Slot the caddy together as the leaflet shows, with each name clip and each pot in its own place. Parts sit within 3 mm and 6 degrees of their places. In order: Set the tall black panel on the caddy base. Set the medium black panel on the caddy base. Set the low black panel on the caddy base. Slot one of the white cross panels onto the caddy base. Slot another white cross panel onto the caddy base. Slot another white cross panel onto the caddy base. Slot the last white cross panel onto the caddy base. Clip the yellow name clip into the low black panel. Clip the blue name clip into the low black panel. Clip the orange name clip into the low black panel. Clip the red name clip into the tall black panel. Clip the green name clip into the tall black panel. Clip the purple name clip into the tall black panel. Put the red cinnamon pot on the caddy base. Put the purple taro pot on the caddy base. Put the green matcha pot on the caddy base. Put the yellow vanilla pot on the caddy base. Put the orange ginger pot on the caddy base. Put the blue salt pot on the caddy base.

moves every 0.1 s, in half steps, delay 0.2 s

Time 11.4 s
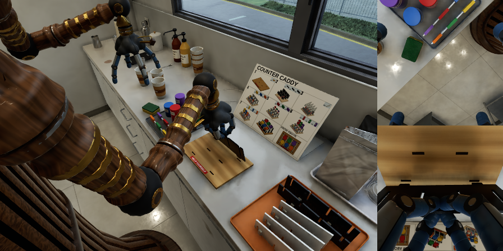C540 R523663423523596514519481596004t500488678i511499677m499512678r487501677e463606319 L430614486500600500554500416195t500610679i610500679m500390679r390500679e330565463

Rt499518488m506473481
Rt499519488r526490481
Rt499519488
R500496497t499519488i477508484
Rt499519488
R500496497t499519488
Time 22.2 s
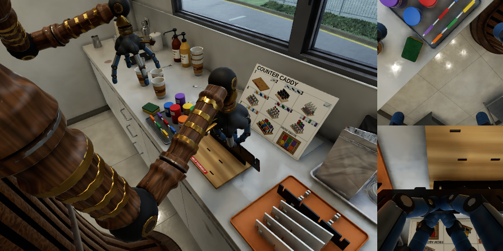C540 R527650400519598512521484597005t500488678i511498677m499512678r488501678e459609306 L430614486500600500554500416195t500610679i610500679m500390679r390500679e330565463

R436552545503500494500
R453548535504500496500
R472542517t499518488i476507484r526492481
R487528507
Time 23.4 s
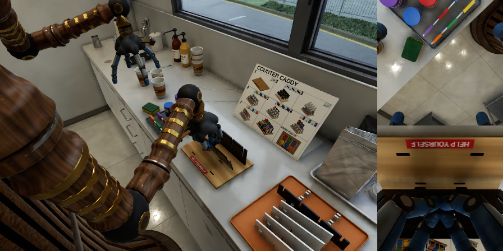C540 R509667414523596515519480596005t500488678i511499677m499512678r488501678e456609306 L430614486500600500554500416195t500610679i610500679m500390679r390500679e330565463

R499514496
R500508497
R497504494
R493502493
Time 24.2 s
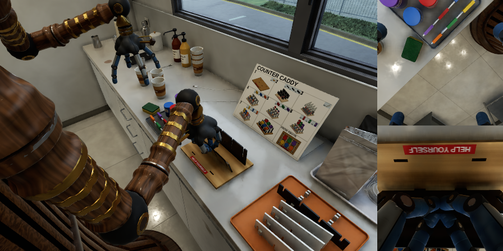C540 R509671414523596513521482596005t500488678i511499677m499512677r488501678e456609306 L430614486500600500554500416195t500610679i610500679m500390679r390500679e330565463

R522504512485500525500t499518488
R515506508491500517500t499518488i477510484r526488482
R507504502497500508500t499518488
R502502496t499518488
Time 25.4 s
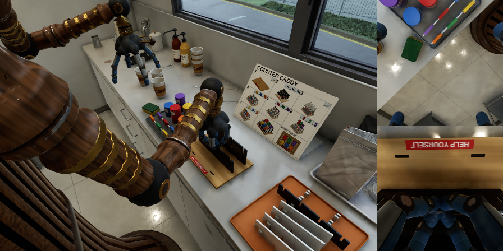C540 R514673417501600500523500597004t500488678i511499677m499512677r488501678e467604323 L430614486500600500554500416195t500610679i610500679m500390679r390500679e330565463

Rt500498500i502500500m500501500r499499500
R500500497t500498499i502501499m501501499r499499499
R500498497t500498499i503501499m501502499r498499499
R500488497t500492500i509501501m501508500r492499500
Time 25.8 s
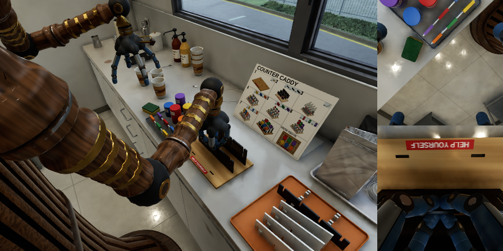C540 R514673417501600499523500597010t500485678i514498678m498514678r485502679e467604323 L430614486500600500554500416195t500610679i610500679m500390679r390500679e330565463

R497470497t500491500i511502501m502510500r490498500
R509458486t500494501i507501501m501507501r493499501
R530452464499500501500i503501501r497499501
R551460443497500506500m500500501
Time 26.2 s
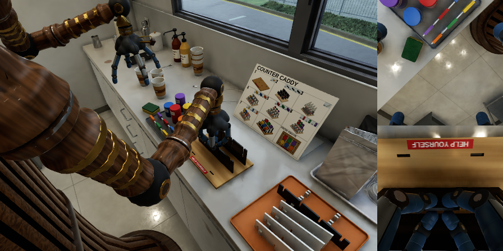C540 R514669417502600500523500597025t500477678i522500678m500522678r478500678e467604322 L430614486500600500554500416195t500610679i610500679m500390679r390500679e330565463

R565476429495500507500e513498493
R573488420495500507500
R573494420495500507500
R574500418495500507500
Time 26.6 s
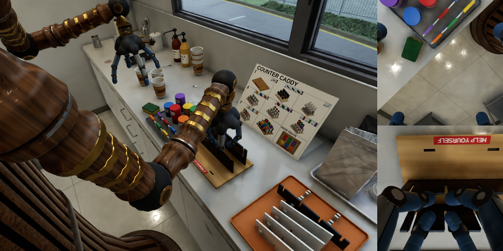C540 R524662406499600498523502597027t500476679i524500679m500523679r476500679e469604320 L430614486500600500554500416195t500610679i610500679m500390679r390500679e330565463

R574504418495498507500
R574506418494500505500
R574508418496500504500
R573510420497500506500
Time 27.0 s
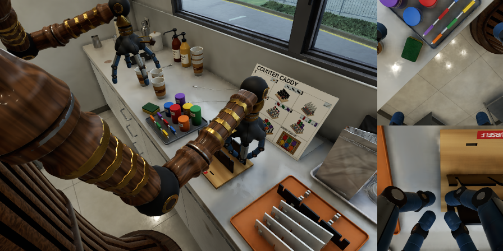C540 R541662389493600496522506597027t500476679i524500679m500523679r476500679e473604317 L430614486500600500554500416195t500610679i610500679m500390679r390500679e330565463

R573510420497500506500
R574510418494500505500
R571512418494500505500
R573512420497500506500
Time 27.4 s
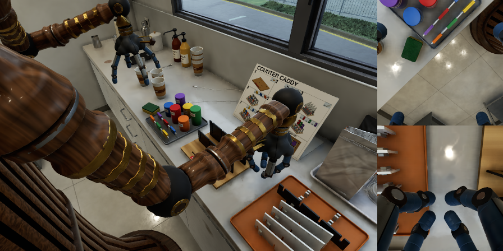C540 R557664371488599493521509597027t500476679i524500679m500523679r476500679e481603316 L430614486500600500554500416195t500610679i610500679m500390679r390500679e330565463

R573514420496500504500
R570514422496500504500
R564514428497500503500
R552510441497500503500
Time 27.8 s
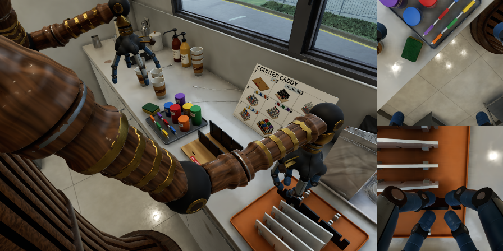C540 R574667354483598490521514597027t500476679i524500679m500523679r476500679e492599315 L430614486500600500554500416195t500610679i610500679m500390679r390500679e330565463

R536506459
R519504477
R507500490
R500498497
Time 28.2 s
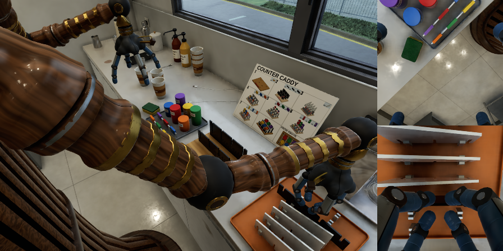C540 R585670341479597488520516597027t500476679i524500679m500523679r476500679e502594314 L430614486500600500554500416195t500610679i610500679m500390679r390500679e330565463

hold
hold
hold
hold
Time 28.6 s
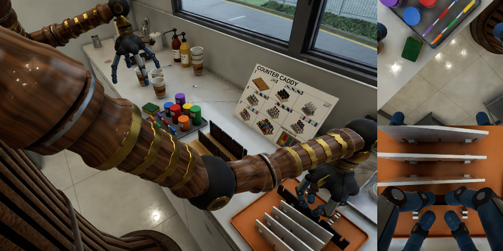C540 R586670340480597488520516597027t500476679i524500679m500523679r476500679e502594314 L430614486500600500554500416195t500610679i610500679m500390679r390500679e330565463

R499500499
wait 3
R499500496
R499504496499498501500
R500518497
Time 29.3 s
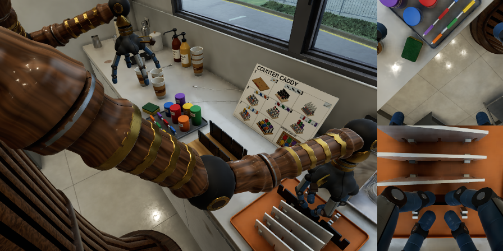C540 R586671340480597488520516597027t500476679i524500679m500523679r476500679e502594314 L430614486500600500554500416195t500610679i610500679m500390679r390500679e330565463

R500532497
R497532497
R499522499
R500510497
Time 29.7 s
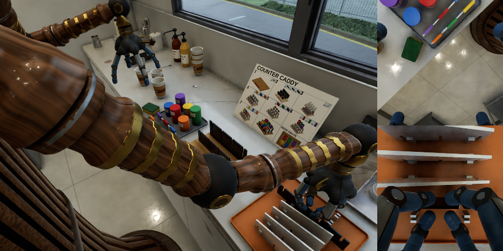C540 R586676340479597487519517597027t500476679i524500679m500523679r476500679e503593314 L430614486500600500554500416195t500610679i610500679m500390679r390500679e330565463

hold
hold
hold
Rt500502500i497500500m500497500r503500500
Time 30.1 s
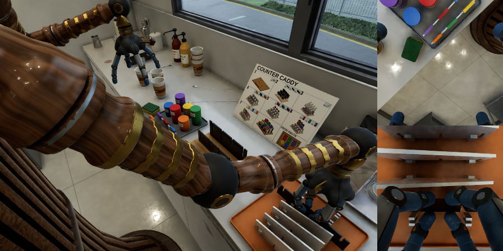C540 R587678340480597487519517597027t500476679i524500679m500523679r476500679e504593314 L430614486500600500554500416195t500610679i610500679m500390679r390500679e330565463

Rt500505500i495500500m500495500r505500500
Ri495500500m500495500r505500500
Rt500505500i495500500m500495500r505500500
Rt500505500i495500500m500495500r505500500
Rt500505500i494500500m500495500r506500500
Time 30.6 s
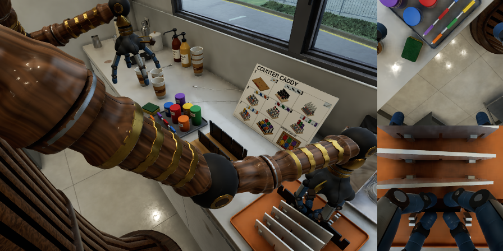C540 R587678340480597487519517597018t500481679i519500679m500519679r481500679e504593314 L430614486500600500554500416195t500610679i610500679m500390679r390500679e330565463

Rt500503500i494500500m500494500r506500500
Rt500503498i494500497m500494497r506500497
R497500497t500511494i484500490m501484490r516500490
Rt500518488i475501482m501475482r525499482
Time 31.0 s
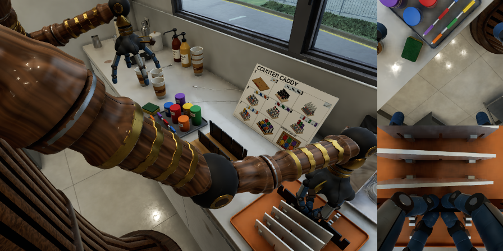C540 R587678340480597487519517597012t500484680i515500680m499516680r484500680e504593314 L430614486500600500554500416195t500610679i610500679m500390679r390500679e330565463

R499494499t500520487i473502481m502473481r526498481
R497476497t500518488i475503483
R496452496i476503484m503474482r525496483
R496426496m504474482r525496482
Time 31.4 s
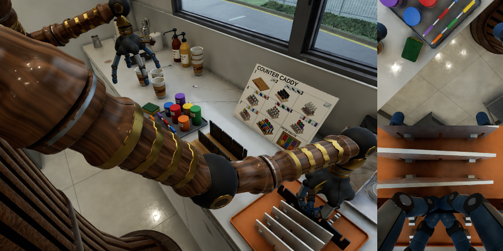C540 R587678340480597487519517597006t500487678i512498677m498513678r487502678e503593314 L430614486500600500554500416195t500610679i610500679m500390679r390500679e330565463

R494410497i477504484r525495482
R484406509501500499500e491502514
R469416523503500497500e478508517
R464448525501500499500e471508527
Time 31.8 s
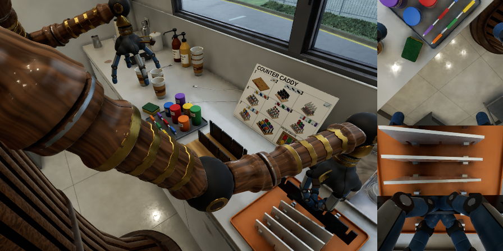C540 R586663340481597487519517597005t500488677i511498677m498512678r488502677e501594314 L430614486500600500554500416195t500610679i610500679m500390679r390500679e330565463

R466478523501500499500e467504541
R466492523501500499500e464504541
R468492521503500497500i478505485m504474482r525494483e465504532
R468492518503500497500e466504528
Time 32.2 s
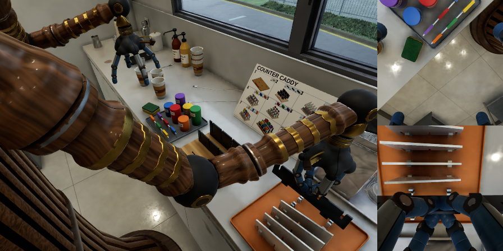C540 R579651345484598490520514597005t500488677i511498677m498512678r488502677e493597319 L430614486500600500554500416195t500610679i610500679m500390679r390500679e330565463

R455494528503500494500e457510518
R430496545503500492500e439522496
R413498559505500490500t499516490i478506485m505474482r525493483e432528479
R410502561507500490500e435526468
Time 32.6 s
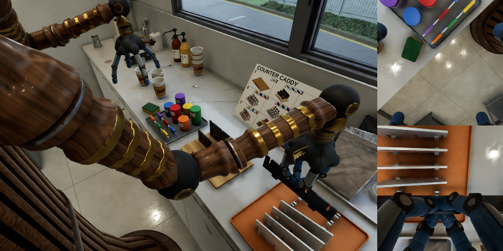C540 R571649351487599492520510597005t500488677i511498677m498512678r488502677e483599324 L430614486500600500554500416195t500610679i610500679m500390679r390500679e330565463

R410506561507500490500e441522462
R410510561507500490500e447520460
R411512560510500491500t499516490i478507485r525492483
R411514560510500491500
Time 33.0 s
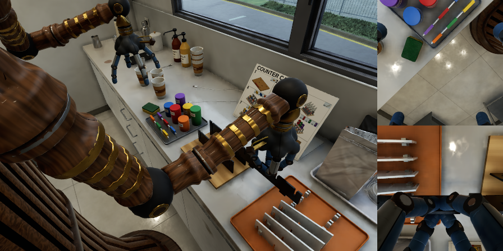C540 R552650365496600496521505598005t500488677i511499677m498512678r488501677e468606316 L430614486500600500554500416195t500610679i610500679m500390679r390500679e330565463

R410516561509500492500
R411520563507500490500
R411522563509500489500t499516489i478508485m506474481r525491482
R411524560510500491500
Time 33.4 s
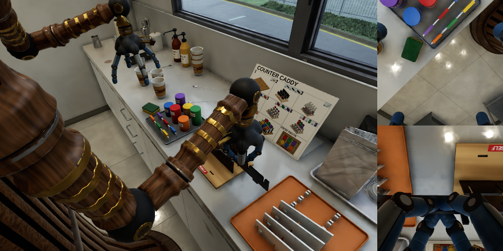C540 R532653379504600502521497598005t500488677i511499677m498512678r488501677e459609305 L430614486500600500554500416195t500610679i610500679m500390679r390500679e330565463

R413530559509500492500
R414534557507498490500
R420538555507498490500
R427544548509500492500t499516490i478509485r525490482
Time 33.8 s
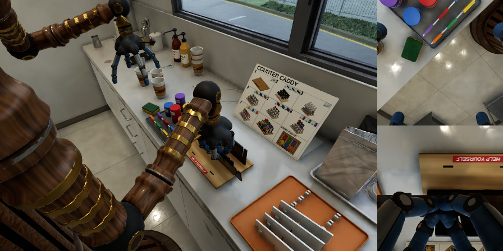C540 R513659393513599507521490597005t500487677i511499677m498512677r488501677e454610299 L430614486500600500554500416195t500610679i610500679m500390679r390500679e330565463

R445544534506500495500
R467540520504500496500
R487528509t499516490i479510485m507474482r525489482
Rt499517490
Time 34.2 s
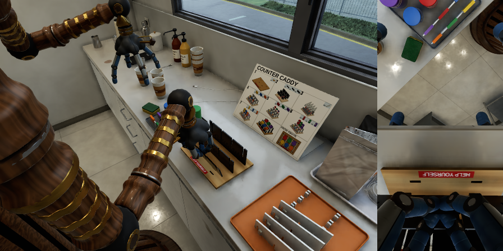C540 R498668404519597511520485597005t500487677i511499677m498512677r488501677e452610297 L430614486500600500554500416195t500610679i610500679m500390679r390500679e330565463

R499500499t499517490
Rt499517489
Rt499516489i479511485r525488482
R499504496t499516489
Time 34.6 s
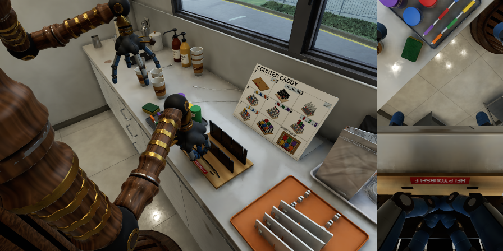C540 R496672406520597513520483597005t500488677i511499677m498512677r488501677e452610297 L430614486500600500554500416195t500610679i610500679m500390679r390500679e330565463

R499518496499498501500t499516490
R500522497t498516490
R500512497t498516490m508474482
R497504494t498516490r525487482
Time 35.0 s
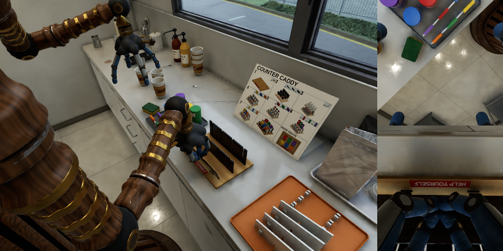C540 R496675405519597512519484597005t500487677i511499677m498512677r488501677e452610297 L430614486500600500554500416195t500610679i610500679m500390679r390500679e330565463

R493502493t498516490i479512486
R497500497496500504500t498516490
R508498503488500516500t498517490
R515500508483500526500t498517489m508474481
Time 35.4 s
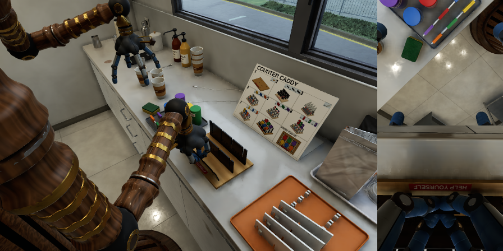C540 R495676405518598511519486597005t500487677i511499677m498512677r488501677e452610298 L430614486500600500554500416195t500610679i610500679m500390679r390500679e330565463

R518502511483500529500t498517489
R517504509486500523500t498517489m509474481r525486481
R511506503489500515500t498517489i479513485
R506506500494500508500t498517489
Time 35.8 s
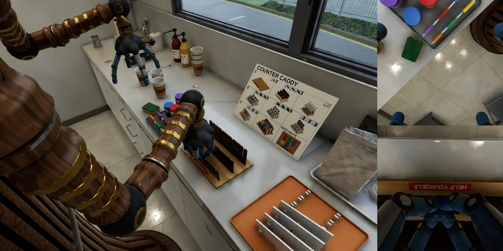C540 R498677407501600500520499598005t500487677i511499677m498512677r488501677e454609309 L430614486500600500554500416195t500610679i610500679m500390679r390500679e330565463

R501504499t498517489
R500502497t498517489
Rt498517489
Rt498517489r525485481
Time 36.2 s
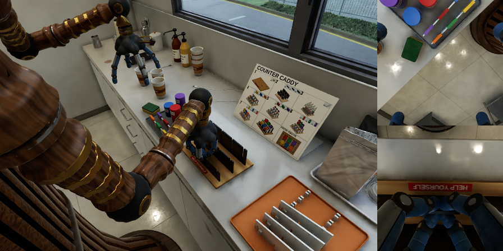C540 R499678408496600496520505598005t500488677i511499677m498512677r488501677e456607316 L430614486500600500554500416195t500610679i610500679m500390679r390500679e330565463

Rt498517489r525485482
Rt498517489i479514486
Rt499509495i489504494m504486492r514496492
Rt500501500i499500500m500499500r501500500
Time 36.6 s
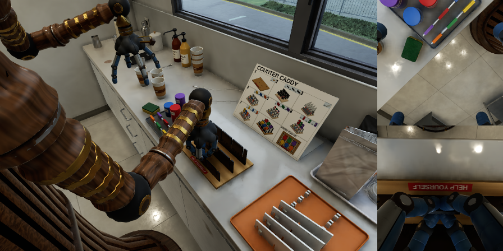C540 R499678408496600496520505598005t500487677i511499677m498512677r488501677e456607316 L430614486500600500554500416195t500610679i610500679m500390679r390500679e330565463

R499500496t500499500i501500500m500501500r499500500
R499500496t500498499i502500499m501501499r499499499
R500500497t500498499i502501499m501501499r499499499
R500498497t500498499i503501499m501502499r498499499
R500488497t500493501i509501501m501508500r492499500
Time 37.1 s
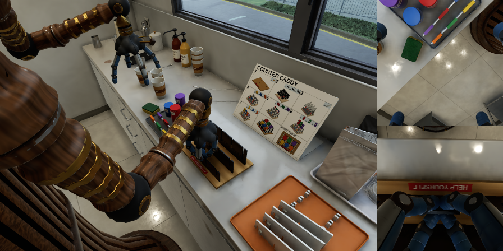C540 R499678407496600496520504598009t500485678i513498677m498514678r485502678e456607316 L430614486500600500554500416195t500610679i610500679m500390679r390500679e330565463

R499472499t500491502i510502502m502510501r491498501
R506458486t500494501i507501502m502507501r493499501
R519452464499500499500m501503501r497499501
R532456441497502497500r500500501
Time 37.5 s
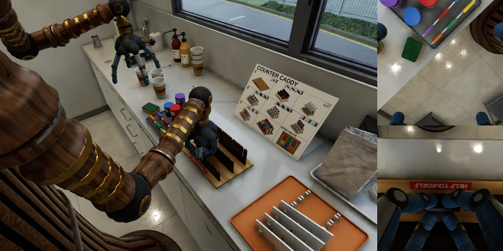C540 R499676408496600496520504598022t500479678i520499677m499520678r480501677e456607316 L430614486500600500554500416195t500610679i610500679m500390679r390500679e330565463

R543466423496502496500t500500501
R549476411495500494500
R553484407493500495500
R553490407493500495500
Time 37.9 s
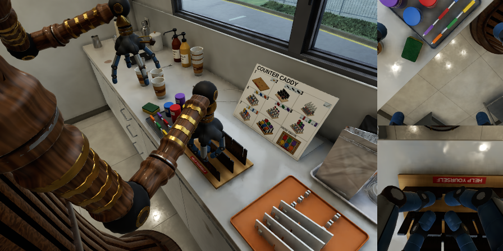C540 R507666394499600495521505598027t500476679i523500678m500523678r477500679e456609306 L430614486500600500554500416195t500610679i610500679m500390679r390500679e330565463

R553492407493500495500
R552496409493500495500
R551498407495500494500
R551498407495500494500
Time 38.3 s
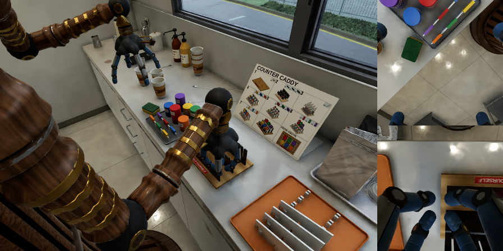C540 R520663374502600491521508597027t500476679i523500678m500523678r477500679e455610298 L430614486500600500554500416195t500610679i610500679m500390679r390500679e330565463

R551500407493500495500
R552500409495500494500
R553502407495500494500
R552502409495500494500
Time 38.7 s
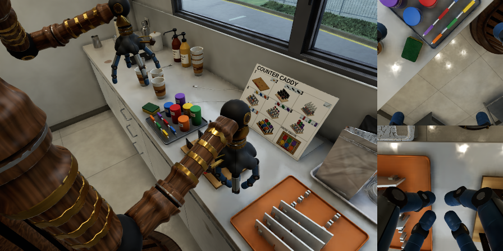C540 R530663356505599488521511597027t500476679i523500678m500523678r477500679e454611292 L430614486500600500554500416195t500610679i610500679m500390679r390500679e330565463

R552502409493500493500e501500477
R552502409493500493500e502498479
R551504410495500494500e502498487
R549506411495500494500e500500492
